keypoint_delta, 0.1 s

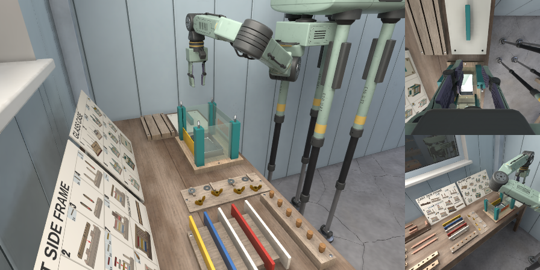R -25 285 1098, 1 100 -1, 94 0 35, 40. Base. Camera 1252, 0 45 89, 100 1 0

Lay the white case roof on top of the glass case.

R482531533499500502499500502
